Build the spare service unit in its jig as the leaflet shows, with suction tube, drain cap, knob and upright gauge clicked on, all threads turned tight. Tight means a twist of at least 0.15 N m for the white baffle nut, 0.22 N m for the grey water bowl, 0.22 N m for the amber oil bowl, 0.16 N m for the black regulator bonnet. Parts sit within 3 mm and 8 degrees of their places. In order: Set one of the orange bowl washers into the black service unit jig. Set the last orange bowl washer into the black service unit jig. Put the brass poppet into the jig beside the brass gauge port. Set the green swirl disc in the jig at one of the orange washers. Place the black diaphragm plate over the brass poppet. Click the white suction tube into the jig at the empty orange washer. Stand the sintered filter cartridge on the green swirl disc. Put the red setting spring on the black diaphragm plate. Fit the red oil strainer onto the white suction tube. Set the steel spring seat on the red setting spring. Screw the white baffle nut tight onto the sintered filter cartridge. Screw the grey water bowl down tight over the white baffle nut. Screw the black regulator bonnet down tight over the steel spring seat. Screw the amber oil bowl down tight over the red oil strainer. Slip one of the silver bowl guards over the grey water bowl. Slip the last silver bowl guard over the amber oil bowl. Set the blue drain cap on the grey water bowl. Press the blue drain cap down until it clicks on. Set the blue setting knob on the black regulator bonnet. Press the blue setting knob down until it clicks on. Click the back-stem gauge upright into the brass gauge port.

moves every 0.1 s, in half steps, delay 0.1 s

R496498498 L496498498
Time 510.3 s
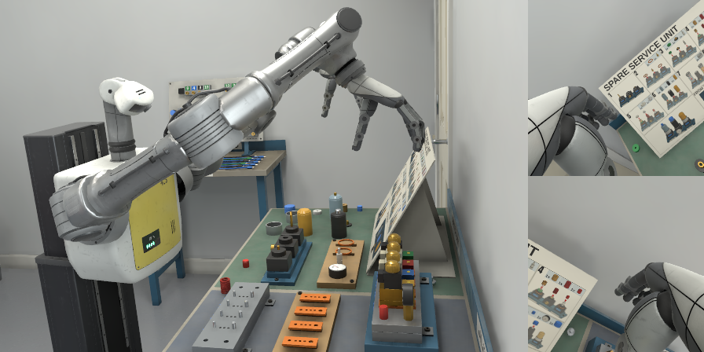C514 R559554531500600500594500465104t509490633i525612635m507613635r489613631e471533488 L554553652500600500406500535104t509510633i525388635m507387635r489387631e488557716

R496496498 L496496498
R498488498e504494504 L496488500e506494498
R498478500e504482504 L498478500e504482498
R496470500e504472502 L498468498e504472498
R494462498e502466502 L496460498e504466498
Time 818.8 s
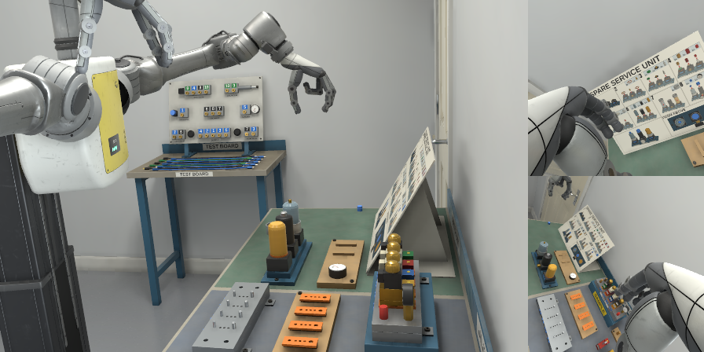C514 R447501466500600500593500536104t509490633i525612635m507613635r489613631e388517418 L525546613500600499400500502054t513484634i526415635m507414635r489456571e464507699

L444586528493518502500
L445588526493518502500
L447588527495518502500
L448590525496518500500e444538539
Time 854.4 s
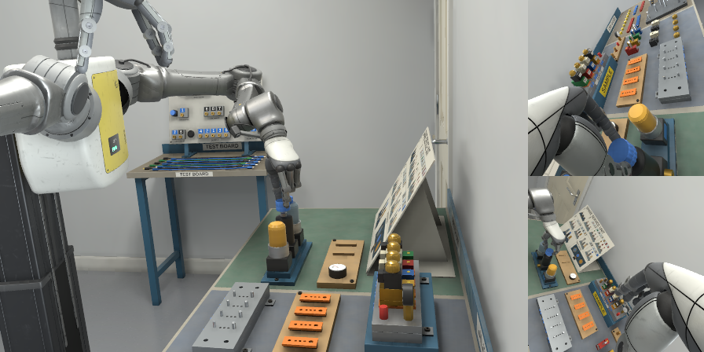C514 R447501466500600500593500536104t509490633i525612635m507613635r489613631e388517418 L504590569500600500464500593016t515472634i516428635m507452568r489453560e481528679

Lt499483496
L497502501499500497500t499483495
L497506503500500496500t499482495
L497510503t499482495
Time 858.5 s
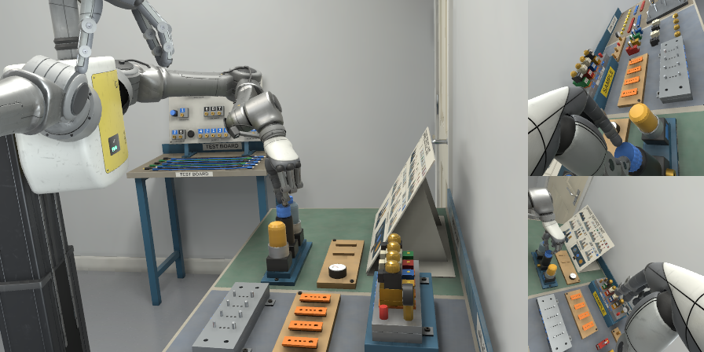C514 R447501466500600500593500536104t509490633i525612635m507613635r489613631e388517418 L504590569502600500464501593000t517459632i518441632m507453579r489456570e481529679

Lt500490496i501510496m500500498r500500498
L497502503t499504501i499495501m500500501r500501500
L497510503m500500501r500500501
L497516501
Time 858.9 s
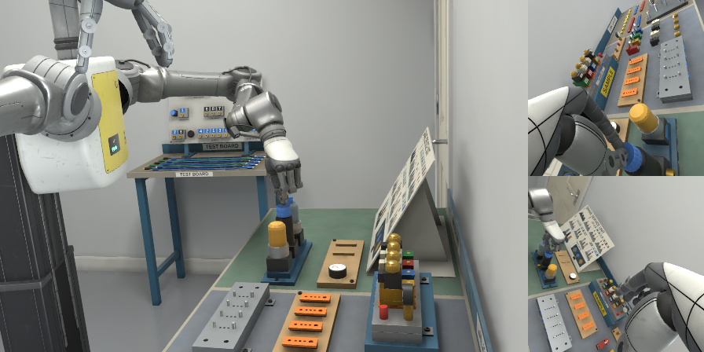C514 R447501466500600500593500536104t509490633i525612635m507613635r489613631e388517418 L504591569502600500464501593000t517459632i518440633m507453580r489457570e481530679

L499524502t499507502i499493502
L499532504t499508502i499492502
L499538504t498508503i498491503
L499542504t498510503i498490503
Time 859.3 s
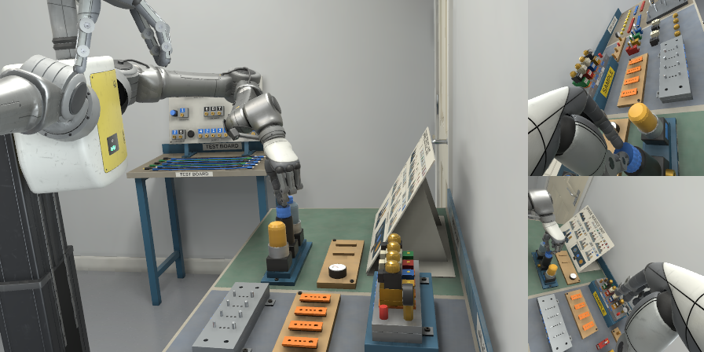C514 R446501466500600500593500536104t509490633i525612635m507613635r489613631e388517418 L504591568503600500464501593000t517461632i517439633m507453580r489456572e481531679

Lt499503501i499496501r500500499
Lt500496499i501503499m500500497r500500497
Lt500493498i501506498
Lt500490498i501509498m500500496r500500497
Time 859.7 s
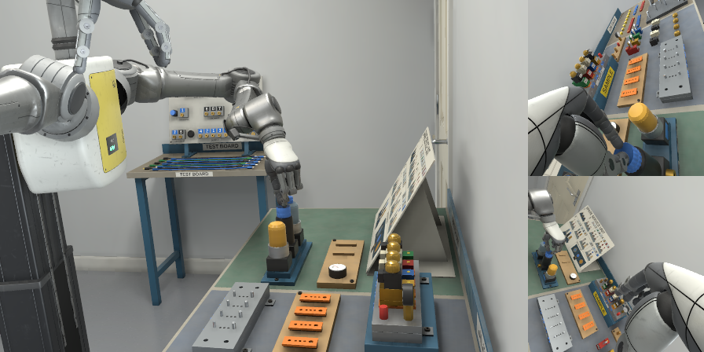C514 R446501466500600500593500536104t509490633i525612635m507613635r489613631e388517418 L504591568503600500464501593000t517461632i518439633m507453578r489456569e481531679

L498536506t500492498i501506498m500500498
L498526506t499501501i500497501m500500501r500500501
L498516506t498512502i499486502r500500503
L497504501t497517503i498479503m500500502r500500503
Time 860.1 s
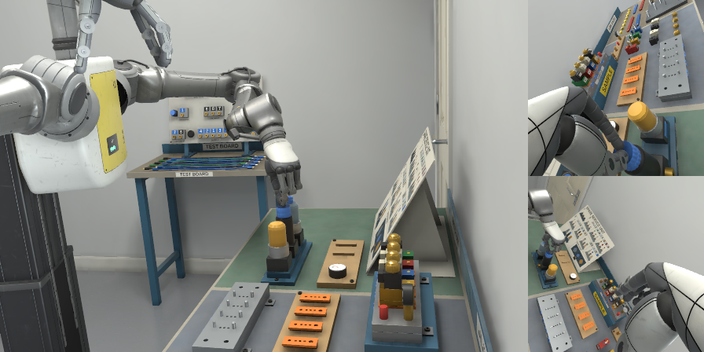C514 R447501466500600500593500536104t509490633i525612635m507613635r489613631e388517418 L504591569502600500464500593000t517460631i518441632m507453578r489456569e481530679

L497500501t497520503i498477503m500500502r500500502
Lt497520502i498481502m500500502
L497500503t499507500i500497500
L497504503t500499500i500502500
